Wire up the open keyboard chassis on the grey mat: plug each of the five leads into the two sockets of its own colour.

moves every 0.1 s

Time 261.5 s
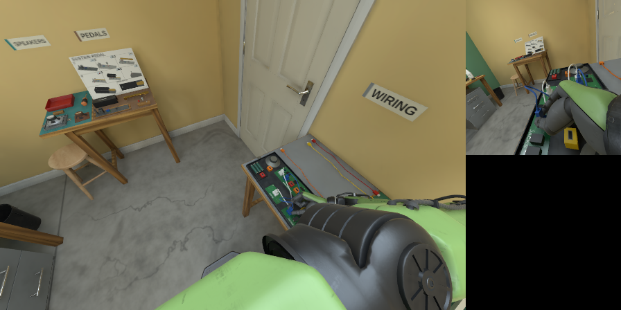C552 R565667307430563467456498590001t520538623i516562626m507545563r490543556e616576268 E471552

Rt495492501i499502500m500497508r500497507
Rt495490501i499503500m499499508r500498507
Rt496491501r500499505
R500499499499499500500m500501504r500500503
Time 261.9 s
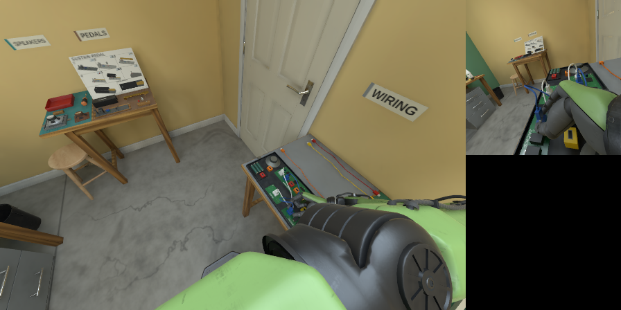C552 R565667307430563467456499590011t515529624i515565625m506543572r490540565e616576268 E471552

R498493501498497502500t499499500
R497486504497495505500
R497485504497495506500
R497488503498496505500t501501500
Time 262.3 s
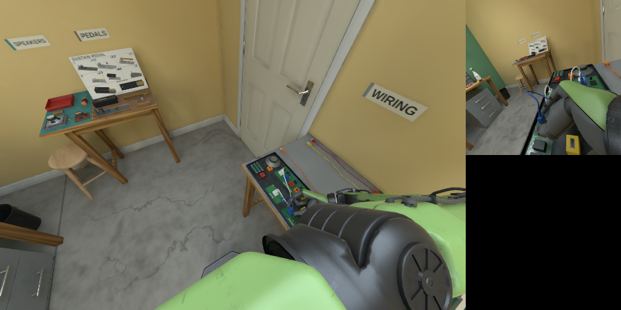C552 R564662308429559461451499587013t514527624i515566626m507543574r490540566e616574272 E471552

R498493501i500499500
R499497501499499501500
R500499500
hold
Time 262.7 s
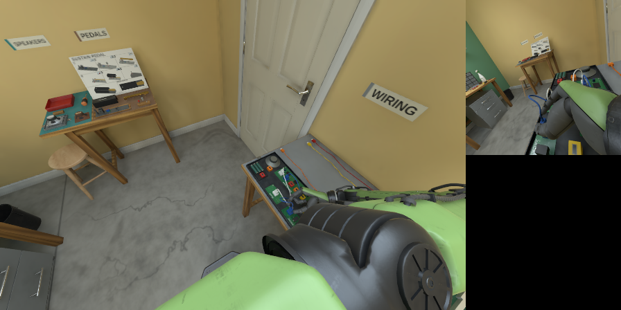C552 R563660308428556459450499586011t515528624i515565626m507544574r490540566e616574273 E471552

hold
R499500500
Rt500503500i501495500
R499500501t500504500
Rt500504500i500495500
Rt500504500
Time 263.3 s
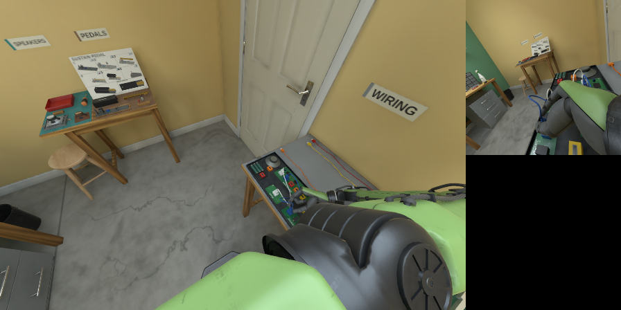C552 R563660309428556459450499587005t515532624i516560626m507544574r490540566e616574273 E471552

Rt500505499i500494498
Rt500501500i500499500
Ri500501500
R500501499i500501500
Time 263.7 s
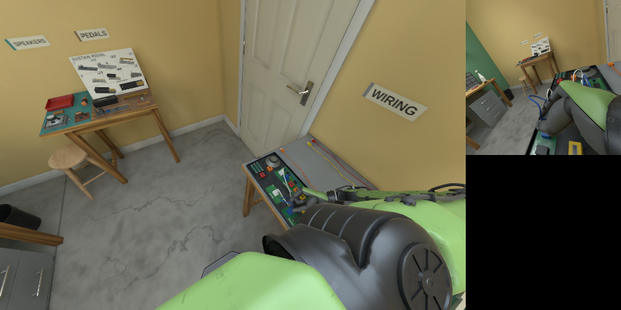C552 R563660309428556459450499587002t515534624i516558625m507544574r490540566e616574273 E471552

R501502498
R502503497501500500500t500504499i501496499m500500499
R502502497t501511497i502489497m500500497r500500498
R502502497500501499500t501514495i502486495r500500497
